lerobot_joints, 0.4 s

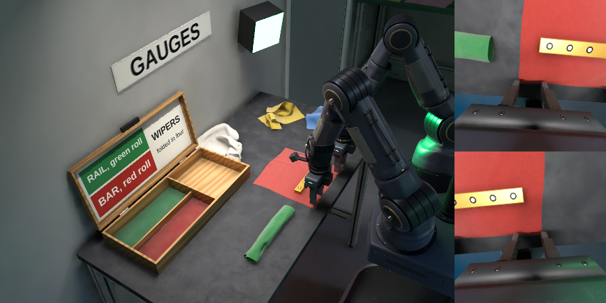R joints -35 42 -25 123 -7 24 22, 361 -120 34, 0 0 -100, -1 -100 0, 42. L joints -28 43 -8 119 -28 29 48, 365 74 35, 0 0 -100, -1 -100 0, 42. Torso joints 492. Base. Camera -31 1070 1068, 48 -63 -62, -82 -56 -7
{"right_j1.pos": -35.1, "right_j2.pos": 41.8, "right_j3.pos": -25.2, "right_j4.pos": 123.1, "right_j5.pos": -7.3, "right_j6.pos": 23.6, "right_j7.pos": 22.4, "right_grip.pos": 39, "left_j1.pos": -27.9, "left_j2.pos": 43.0, "left_j3.pos": -7.8, "left_j4.pos": 119.3, "left_j5.pos": -28.5, "left_j6.pos": 28.7, "left_j7.pos": 47.6, "left_grip.pos": 39, "t1.pos": 492.3, "forward.pos": 0.0, "left.pos": 0.0, "turn_left.pos": 0.0}

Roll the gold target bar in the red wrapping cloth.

{"right_j1.pos": -34.3, "right_j2.pos": 43.1, "right_j3.pos": -24.8, "right_j4.pos": 123.0, "right_j5.pos": -7.2, "right_j6.pos": 22.1, "right_j7.pos": 22.1, "right_grip.pos": 39, "left_j1.pos": -27.9, "left_j2.pos": 44.4, "left_j3.pos": -8.4, "left_j4.pos": 119.2, "left_j5.pos": -28.9, "left_j6.pos": 27.3, "left_j7.pos": 47.9, "left_grip.pos": 39, "t1.pos": 492.4, "forward.pos": 0.0, "left.pos": -0.2, "turn_left.pos": 0.0}
